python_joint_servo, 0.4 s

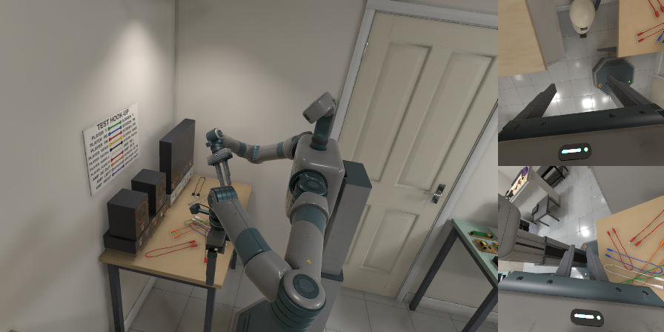R joints 44 41 -35 115 -68 100 -1, 428 -138 1140, -43 60 -67, 77 -14 -62, 30. L joints 93 90 -80 142 -80 97 -127, 334 421 1174, 0 0 -100, 0 -100 0, 128. Torso joints 863. Base. Camera 209 1126 1918, 8 -88 -46, -98 -16 13
right.servo_j([0.773, 0.711, -0.607, 2.003, -1.192, 1.748, -0.017])
right.gripper.move(0.030)
left.servo_j([1.615, 1.563, -1.405, 2.480, -1.404, 1.698, -2.213])
left.gripper.move(0.128)
torso.move(0.863)
base.move(0.000, 0.000, 0.000)

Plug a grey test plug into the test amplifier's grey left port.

right.servo_j([0.822, 0.888, -0.701, 2.044, -1.467, 1.723, -0.117])
left.servo_j([1.615, 1.562, -1.405, 2.479, -1.404, 1.699, -2.213])
